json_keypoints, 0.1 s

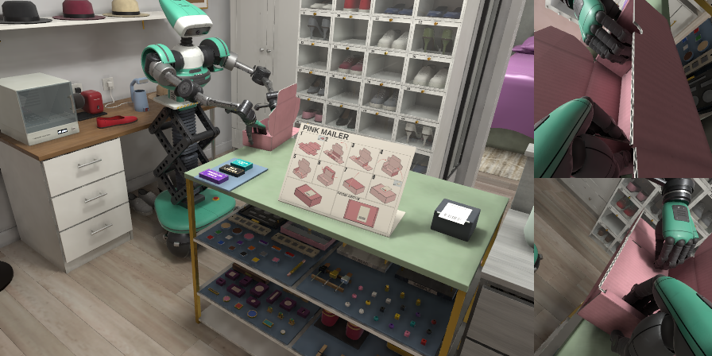R 611 -121 877, -1 0 -100, -17 99 0, 21, tips 16 36 121, 21 72 125, 4 73 124, -13 79 122, -27 82 110. L 623 82 865, 43 1 -90, -47 85 -22, 0, tips 10 -41 122, 17 -53 124, 4 -52 125, -13 -52 122, -29 -53 110. Base. Camera 1798 -1555 1594, -55 71 -44, 79 62 3
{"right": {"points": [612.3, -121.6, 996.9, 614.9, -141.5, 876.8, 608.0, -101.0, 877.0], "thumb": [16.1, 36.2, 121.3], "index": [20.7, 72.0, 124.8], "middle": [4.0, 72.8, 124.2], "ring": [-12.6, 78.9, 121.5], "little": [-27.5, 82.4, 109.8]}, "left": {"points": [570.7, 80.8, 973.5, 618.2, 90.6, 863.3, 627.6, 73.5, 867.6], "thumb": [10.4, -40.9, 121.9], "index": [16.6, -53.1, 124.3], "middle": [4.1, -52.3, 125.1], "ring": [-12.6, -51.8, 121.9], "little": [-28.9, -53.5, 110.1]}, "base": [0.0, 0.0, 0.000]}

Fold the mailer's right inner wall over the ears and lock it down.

{"right": {"points": [614.9, -121.2, 995.0, 615.4, -130.9, 875.0, 612.0, -111.1, 875.1], "thumb": [18.3, 58.0, 111.6], "index": [20.7, 52.7, 119.9], "middle": [4.1, 63.7, 122.4], "ring": [-12.6, 67.0, 121.5], "little": [-27.5, 69.2, 108.7]}, "left": {"points": [570.9, 81.6, 955.8, 615.6, 91.6, 844.4, 625.1, 74.5, 848.5], "thumb": [18.9, -70.3, 106.8], "index": [19.7, -36.5, 117.0], "middle": [4.7, -43.5, 120.6], "ring": [-11.5, -46.0, 119.7], "little": [-27.2, -50.3, 109.4]}, "base": [0.1, 0.0, 0.000]}
